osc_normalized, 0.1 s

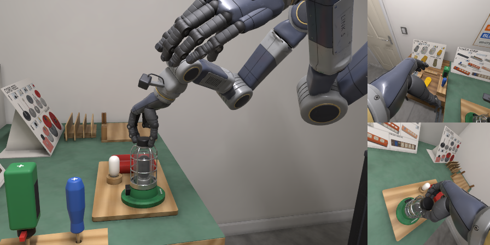R 532 -217 185, 1 1 -100, 61 -79 0, 36, tips 15 21 124, 24 72 125, 6 72 125, -10 40 66, -21 39 59. L 501 106 423, 42 -47 -78, -80 -60 -7, 96, tips 15 12 123, 21 -106 124, 4 -106 125, -13 -107 122, -28 -104 102. Base. Camera 623 548 423, -25 -94 -23, -97 24 5

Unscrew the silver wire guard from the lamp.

[0.000, 0.000, 0.000, 0.000, 0.000, 0.000, 0.26, 0.000, 0.000, 0.000, 0.000, 0.000, 0.000, -0.006, 0.031, 0.001, 0.000, 0.000, 0.000, 0.000, 0.000, 0.000, 0.000, 0.000, 0.000, 0.000, 0.000, 0.000, -1.00, 0.000, 0.000, 0.000, 0.000, 0.000, 0.000, 0.000, 0.000, 0.000, 0.000, 0.000, 0.000, 0.000, 0.000, 0.000, 0.000, 0.000, 0.000]
